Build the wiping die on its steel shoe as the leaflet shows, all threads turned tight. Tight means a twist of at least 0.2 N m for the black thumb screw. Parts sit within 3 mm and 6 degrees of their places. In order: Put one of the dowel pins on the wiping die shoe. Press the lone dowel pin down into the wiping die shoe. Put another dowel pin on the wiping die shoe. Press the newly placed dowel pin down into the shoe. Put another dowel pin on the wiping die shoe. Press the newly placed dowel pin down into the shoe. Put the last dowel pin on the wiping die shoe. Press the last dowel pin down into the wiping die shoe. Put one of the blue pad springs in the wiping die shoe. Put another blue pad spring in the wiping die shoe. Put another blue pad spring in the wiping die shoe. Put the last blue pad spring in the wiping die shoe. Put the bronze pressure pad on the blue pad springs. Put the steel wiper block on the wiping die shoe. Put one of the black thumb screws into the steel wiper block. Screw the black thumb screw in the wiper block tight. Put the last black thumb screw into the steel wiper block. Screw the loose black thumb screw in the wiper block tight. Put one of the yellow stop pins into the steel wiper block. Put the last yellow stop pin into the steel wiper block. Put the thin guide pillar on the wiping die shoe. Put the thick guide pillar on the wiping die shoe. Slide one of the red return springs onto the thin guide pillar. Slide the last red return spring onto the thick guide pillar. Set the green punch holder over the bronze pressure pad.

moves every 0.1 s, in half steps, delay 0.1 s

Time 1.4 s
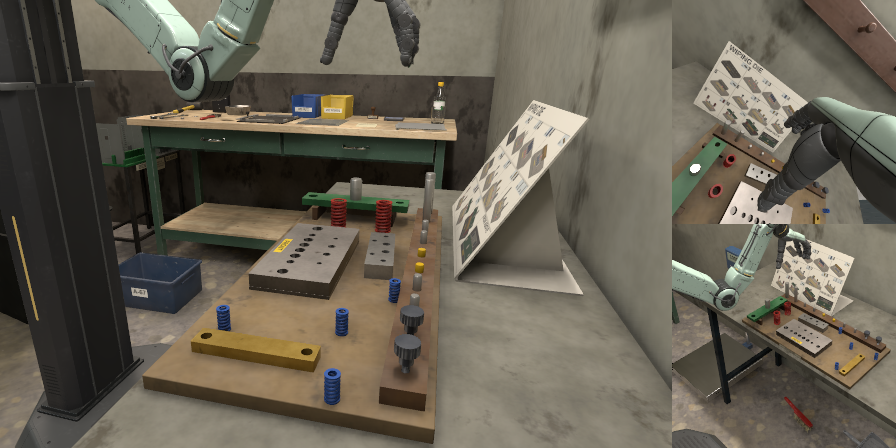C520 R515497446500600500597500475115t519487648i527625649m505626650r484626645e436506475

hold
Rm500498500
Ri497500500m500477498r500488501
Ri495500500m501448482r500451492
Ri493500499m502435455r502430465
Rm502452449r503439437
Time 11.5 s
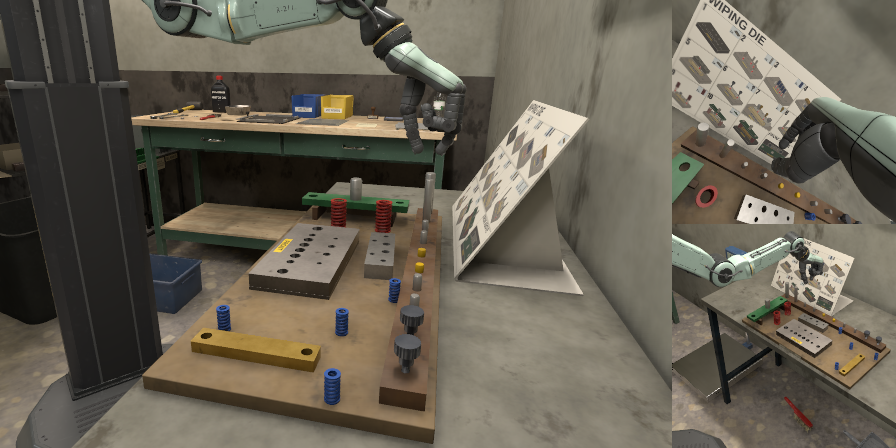C520 R543532438500600500597500475009t519537649i521575650m508553589r487548580e432476473

R522498559500492500500 B500500480
R523498558500490500500 B500500481
R522500555500492500500 B500500482
R520500552500492500500 B500500482
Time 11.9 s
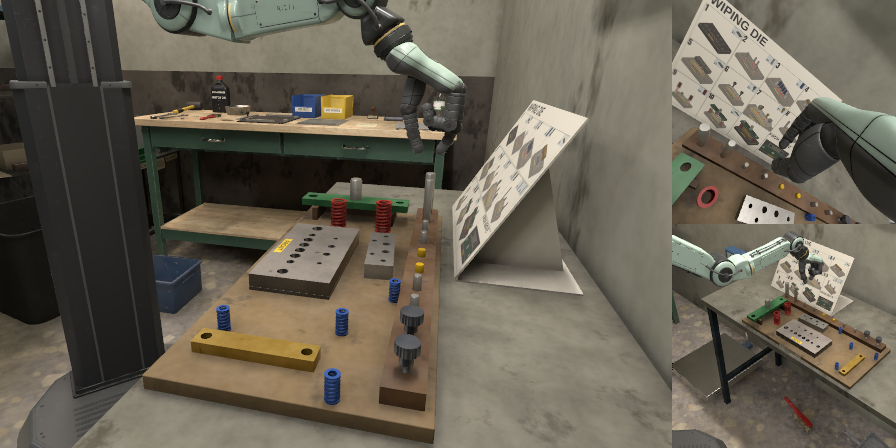C520 R543532439500600500597500476009t519537649i521575650m508553589r487548580e432475473

R519500551501492498500 B500500483
R516500548501494498500 B500500484
R517500548500494500500 B500500485
R516498543500494500500 B500500485
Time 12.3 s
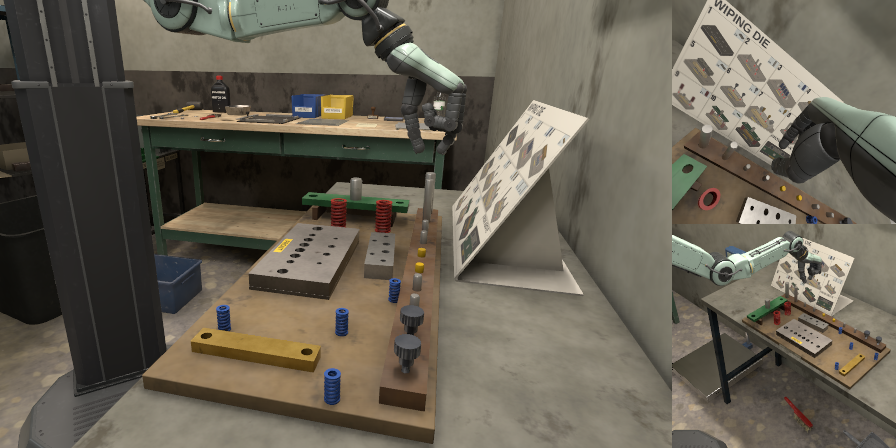C520 R544532440500600500597500476009t519537649i521575650m508553589r487548580e432475473

R517500541502494500500 B500500486
R514502538502494500500 B500500487
R515500538500494500500 B500500488
R513498537500494500500 B500500489
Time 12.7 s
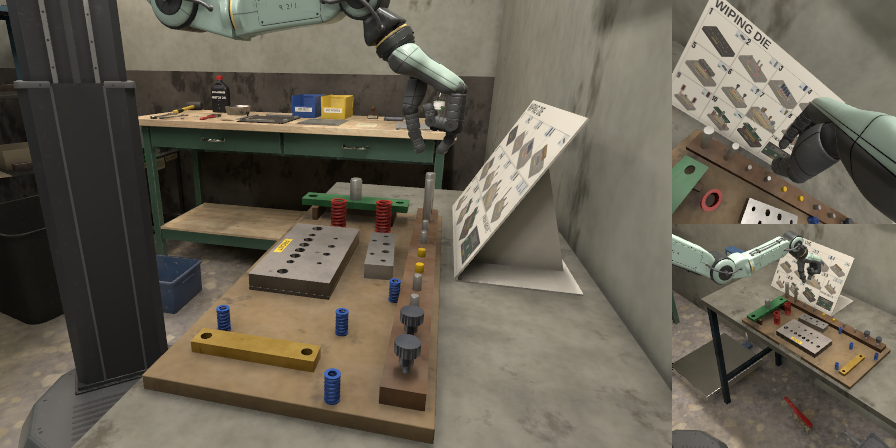C520 R544532441500600500597500476009t519537649i521575650m508553589r487548580e433474473

R512498535500494500500 B500500490
R511500530500494500500 B500500491
R510500526 B500500492
R508498524500498500500 B500500493
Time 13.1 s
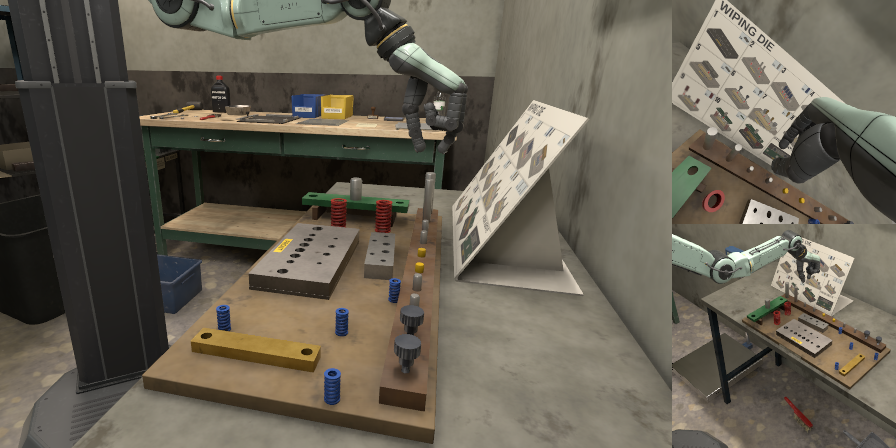C520 R544532443500600500597500478009t519537649i521575650m508553589r487548580e433473473

R508498524500496500500 B500500494
R507500519 B500500494
R506500517500498498500 B500500496
R504500513500498498500 B500500497
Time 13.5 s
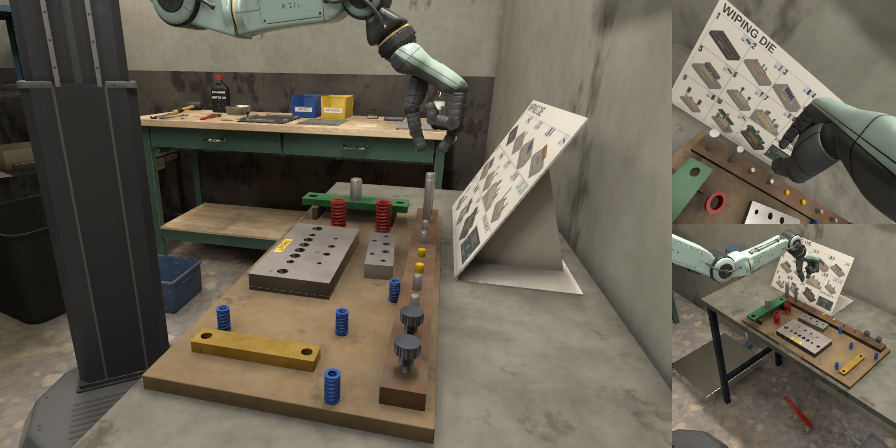C520 R545532444500600500598500478009t519537649i521575650m508553589r487548580e433473474

R504500513500498500500
R501500504
R495500491
R493500491500502500500 B502500500
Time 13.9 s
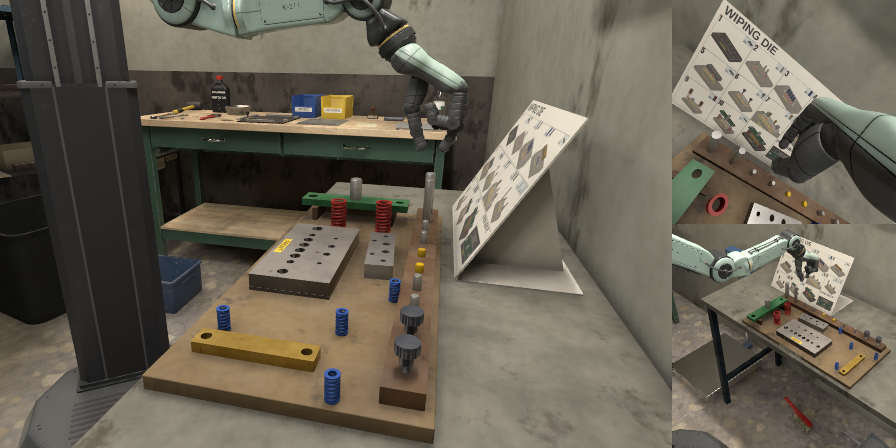C520 R545532445500600500598500478009t519537649i521575650m508553589r487548580e433473474

R496498501 B503500500
R497500508 B505500500
R494502511 B506500500
R494500515 B507500500
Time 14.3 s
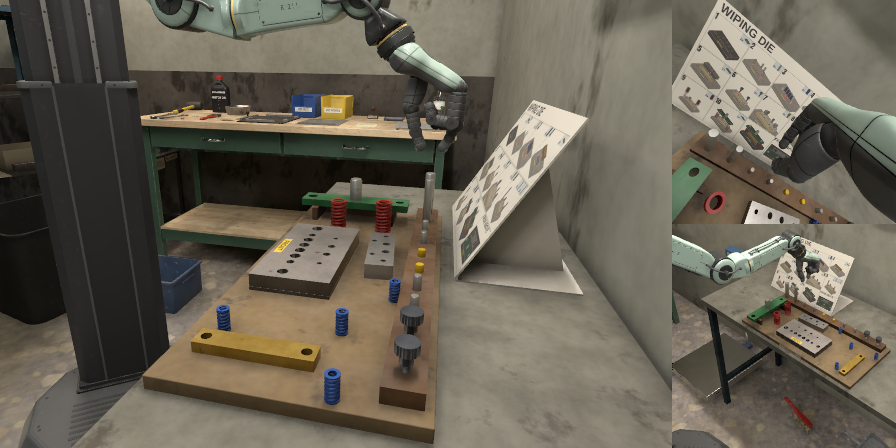C520 R545532443500600500597500478009t519537649i521575650m508553589r487548580e432475473

R492500517 B508500500
R492500517 B510500500
R489500519 B511500500
R489500521 B512500500
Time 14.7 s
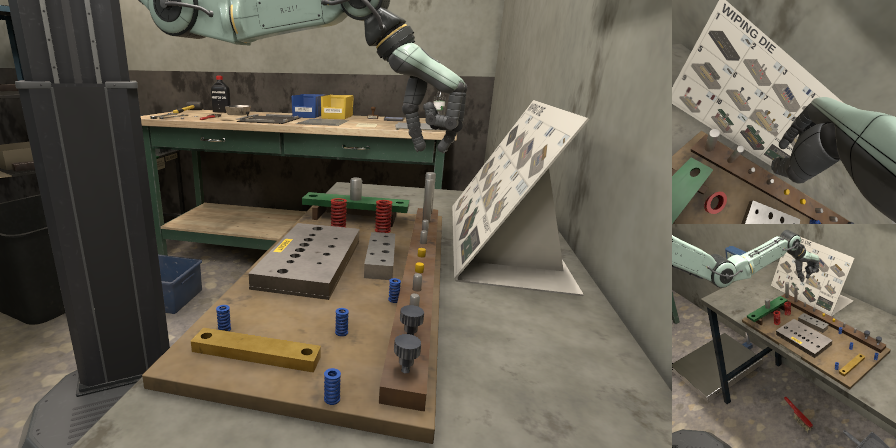C520 R545532444500600500597500478009t519537649i521575650m508553589r487548580e432477472

R491500523 B513500500
R489500525 B514500500
R486502526 B514500500
R488500527 B515500500
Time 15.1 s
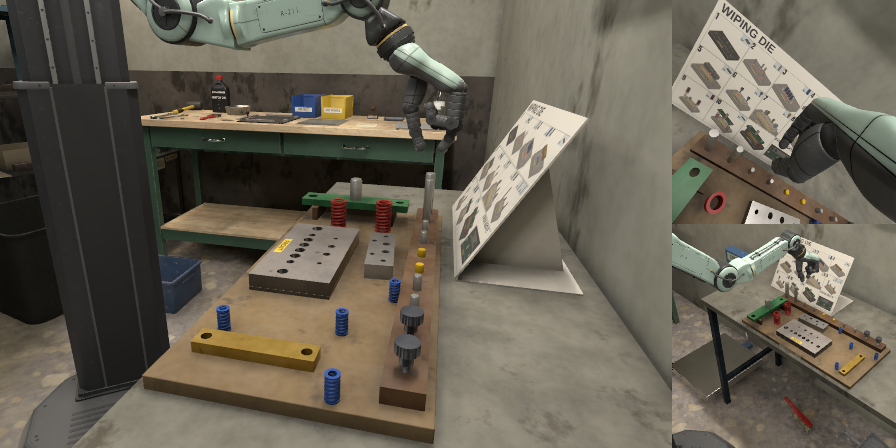C520 R545532444500600500597500478009t519537649i521575650m508553589r487548580e431481470

R486500528 B516500500
R486500530 B516500500
R486500530 B516500500
R486500528 B516500500
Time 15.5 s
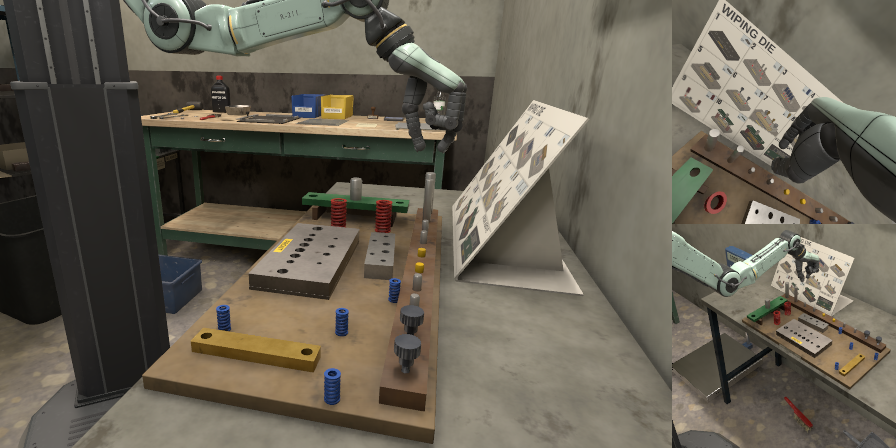C520 R545532444500600500597500478009t519537649i521575650m508553589r487548580e431485467

R486500530 B517500500
R486500530 B517500500
R486500528 B516500500
R486502528 B515500500
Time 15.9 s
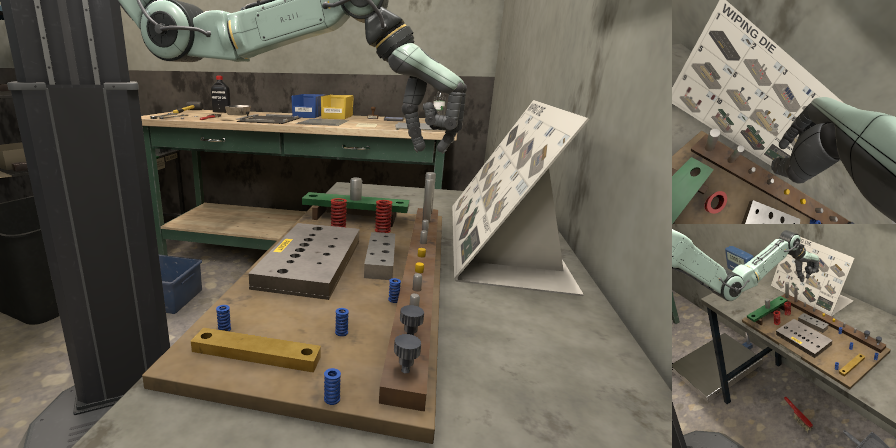C520 R545532444500600500597499478009t519537649i521575650m508553589r487548580e431488463

R488500529 B515500500
R488498529 B515500500
R488500527 B514500500
R489500523 B513500500
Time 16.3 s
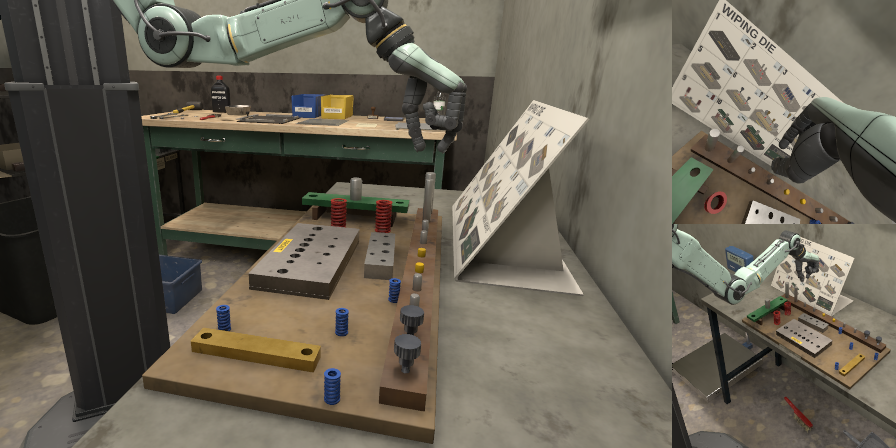C520 R545532444500600500597500477009t519537649i521575650m508553589r487548580e430490460

R489500521 B512500500
R489500521 B511500500
R491500521 B510500500
R492500517 B509500500
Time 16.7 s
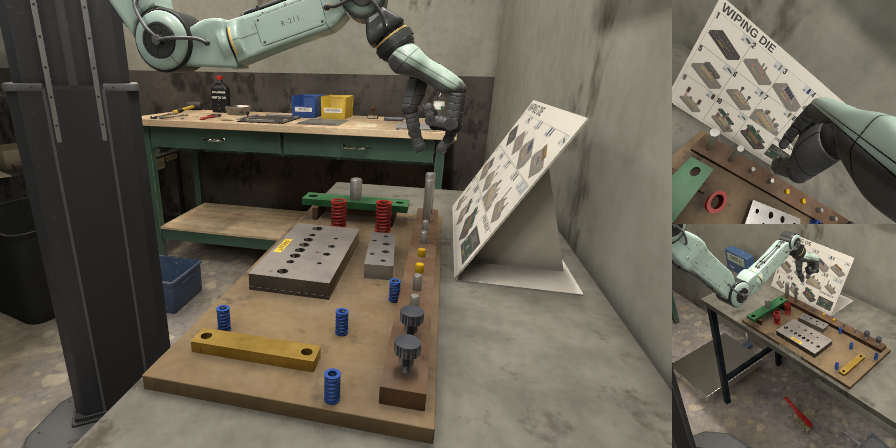C520 R544532444500600500597500477009t519537649i521575650m508553589r487548580e430492458

R494500513 B508500500
R494498511 B507500500
R495500509 B506500500
R497500508
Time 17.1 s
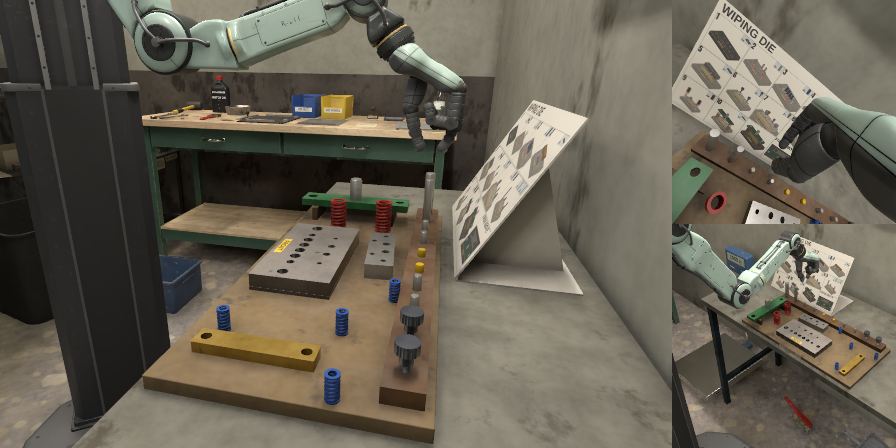C520 R545532444500600500597500478009t519537649i521575650m508553589r487548580e430493456

R497500506 B502500500
hold
hold
hold
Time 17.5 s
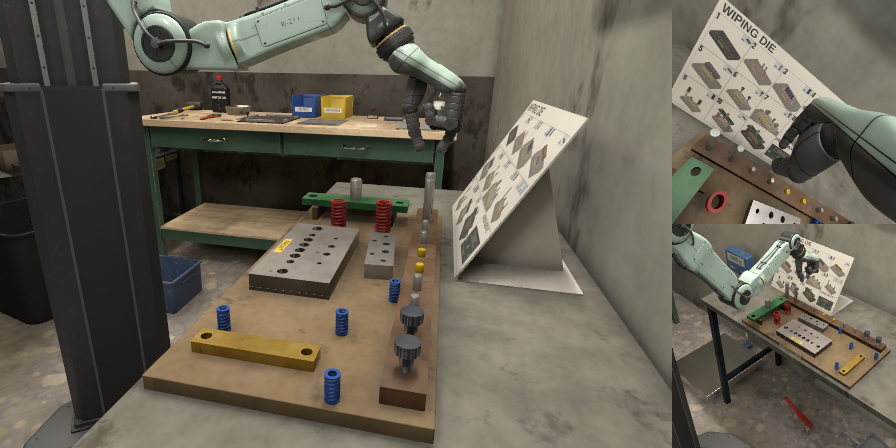C520 R544532444500600500597500478009t519537649i521575650m508553589r487548580e430494455

E506501
E526502
E557505
E591508
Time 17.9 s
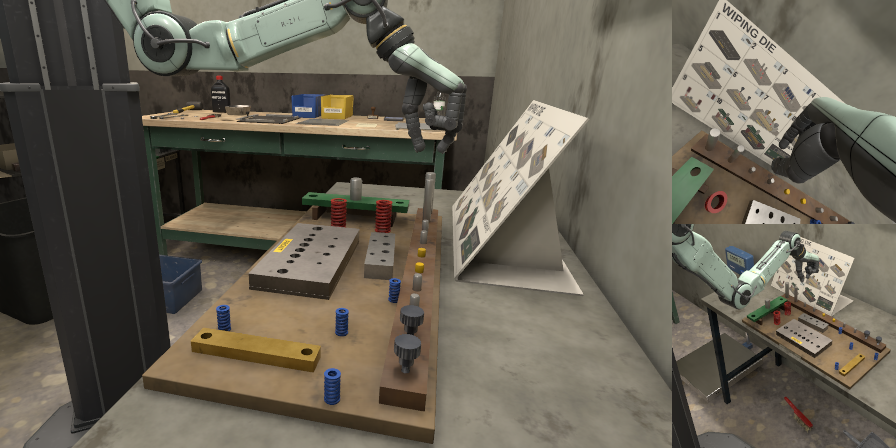C520 R544532444500600500597500478009t519537649i521575650m508553589r487548580e430494455

E618511
E633512
E635513
E623511
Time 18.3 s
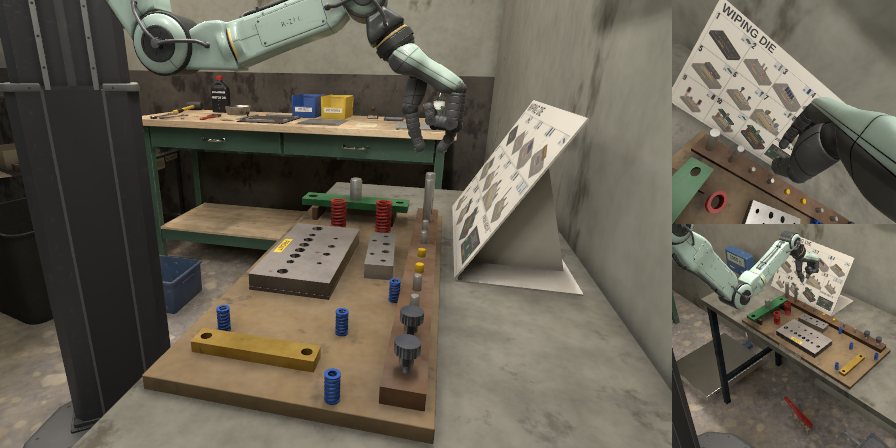C520 R544532444500600500597500478009t519537649i521575650m508553589r487548580e430494455

E599509
E564506
hold
hold
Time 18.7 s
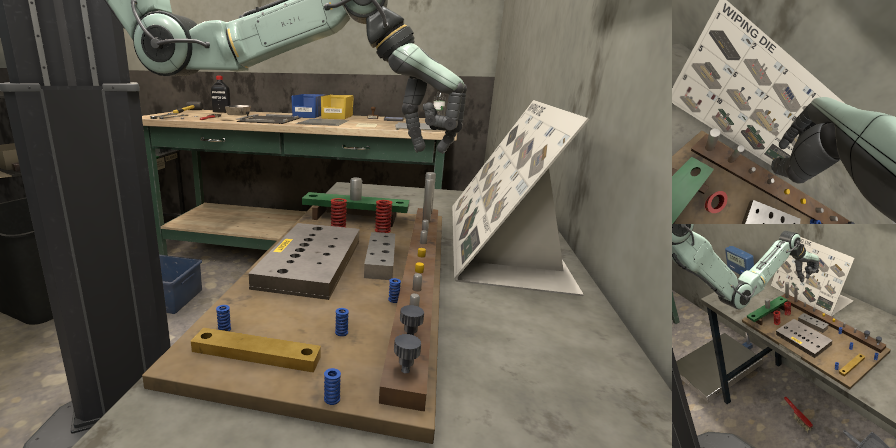C520 R544532444500600500597500478009t519537649i521575650m508553589r487548580e430494455

hold
hold
hold
hold
R501522497498500496500
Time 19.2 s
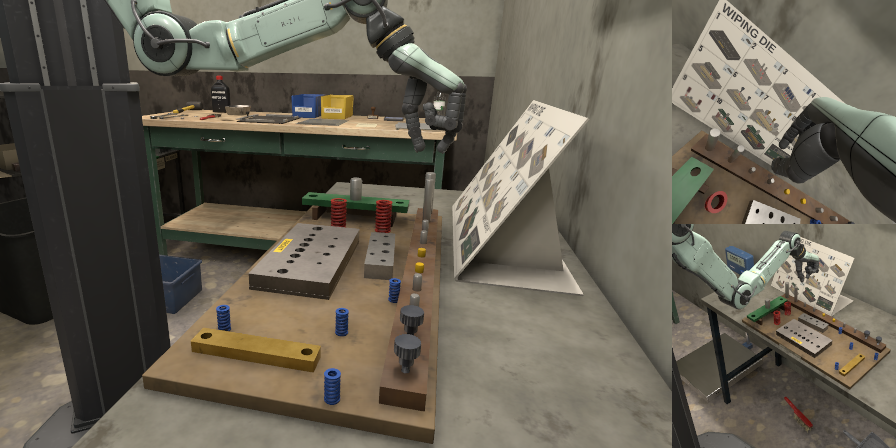C520 R544532444500600500597500478009t519537649i521575650m508553589r487548580e430494455

R501546497499500494500
R501566497499500494500
R501576497
R499584498
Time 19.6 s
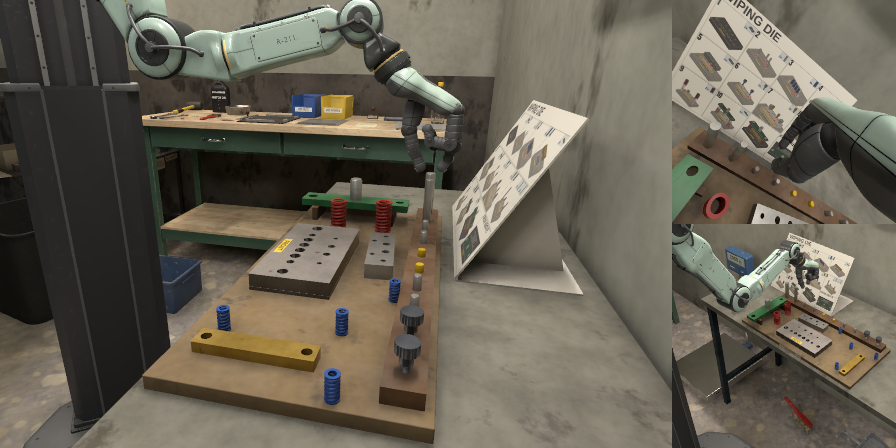C520 R545543443504600499597496478009t519537649i521575650m508553589r487549580e428495455

R499582498499500498500
R499566498
R500548500
R500524500501500497500
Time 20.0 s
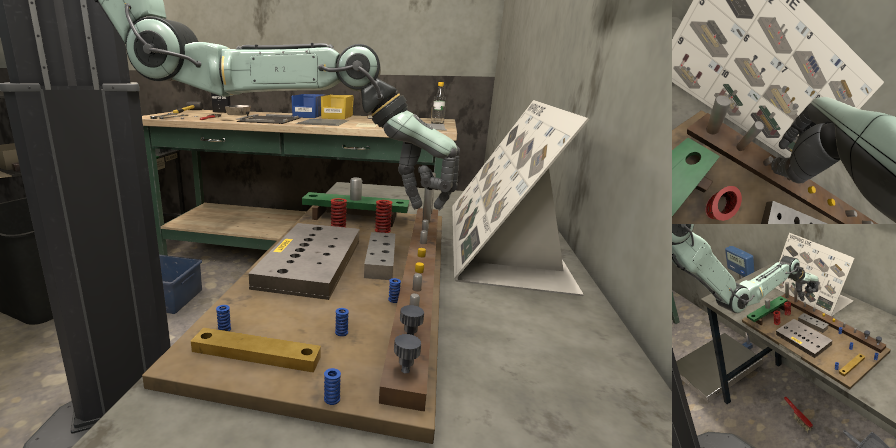C520 R545559443504600499597496478009t519537649i521575650m508553589r487549580e427496455

hold
hold
hold
R500514500
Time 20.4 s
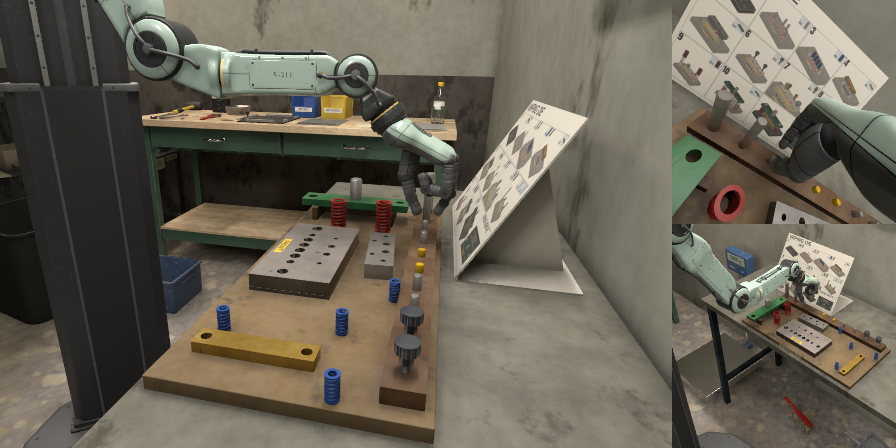C520 R545561443505600499597495478009t519537649i521575650m508553589r487549580e427496455

R500528500t500502500i500499500
R500530500t500505500i500496500
R500526500t500505500
R498516501t500505500i500496500
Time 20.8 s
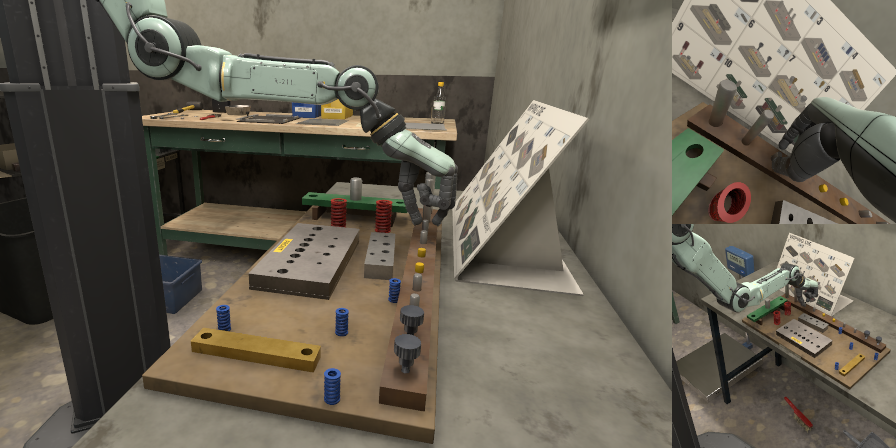C520 R545567443505600499597495478005t519539649i521573650m508553589r487549580e428495455

Rt500502500i500496500
Rt500502499i500498499
Rt501507498i501494498m500500498r500500497
Rt501513496i502489496m500500496r500500496
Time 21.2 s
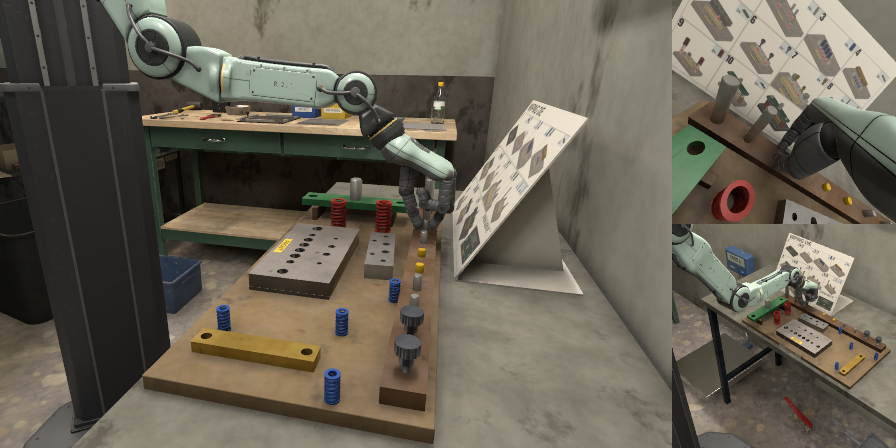C520 R545568443505600499597495478001t519541649i521570650m508553589r487549580e428495455

Rt501515495i502487495
Rt501515495i502487495m500500496r500500496
R500488500t502515495i502486495m500500496
R500476500r500500497
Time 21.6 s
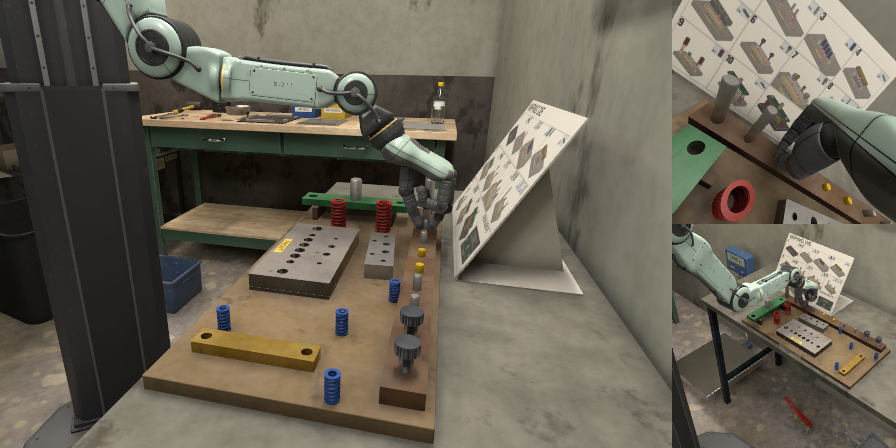C520 R545568443505600499597495478000t519544648i522569649m508553584r487549575e428495455

R500468500t502515495m500500496r500500497
R495464498t502516495m500500496r500501497
R472462493i503485495r500501497
R446466488m500500497r500501497
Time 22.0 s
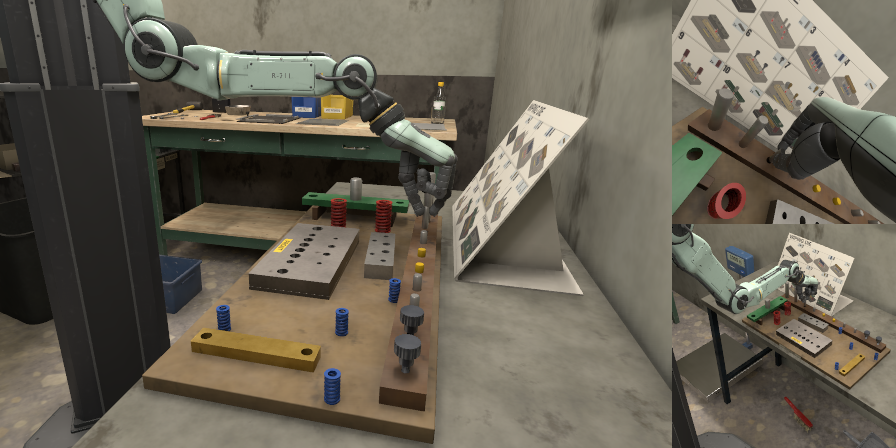C520 R544560443505600499597495478000t519544648i522569649m508553580r487549571e426496455

R422480483m500501497
R409494480r500501498
R408500481
R408500481
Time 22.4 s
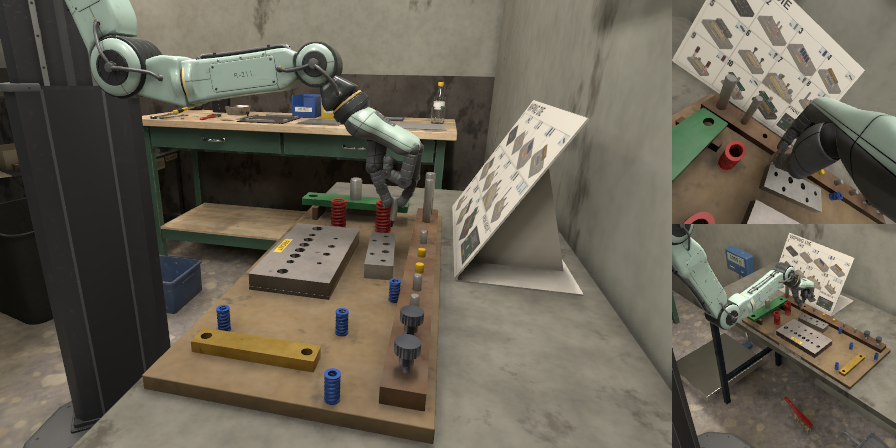C520 R527557439506600499597494478000t519544648i523569650m508554576r487550568e411503455

R409502480m500500499r499501499
R407502479
R407502479
R409502480
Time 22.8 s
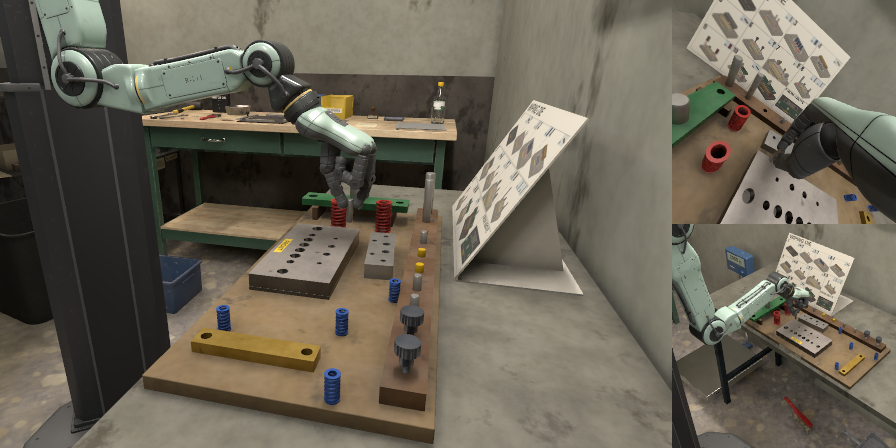C520 R506556435506600499597494478000t519544648i523569650m508554576r486551567e392508457

R432512485
R456522491
R480516494
R495506498
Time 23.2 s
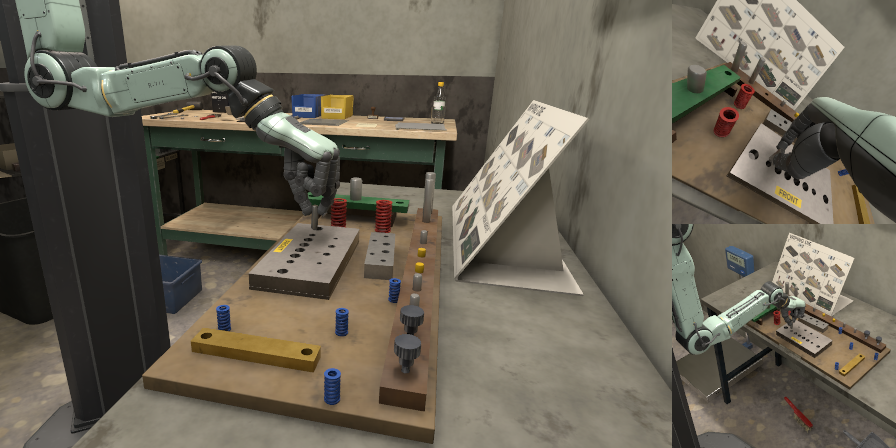C520 R493559432505600499597495478000t519544648i523569650m508554575r486551567e378509460

hold
hold
R498502501499500498500t503515494
R497504499500500496500
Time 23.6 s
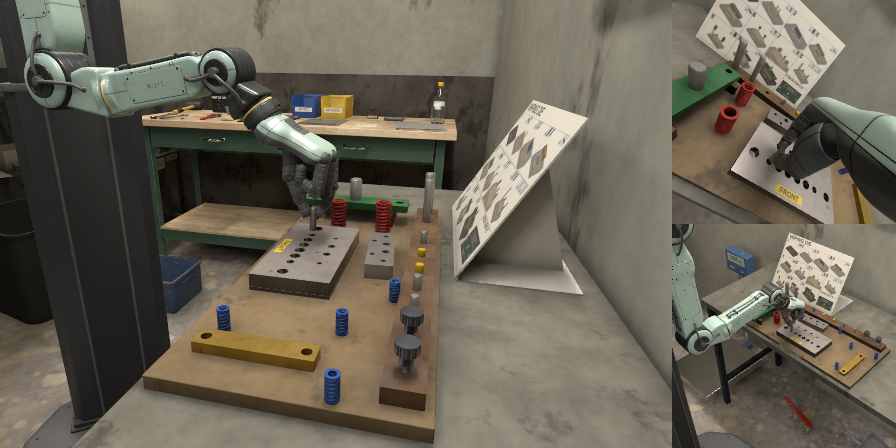C520 R493559432505600499597495478000t519544648i523569650m508554575r486551567e378509460

R497506499499500494500
R496506500499500494500
R496504500501500493500
R497504497
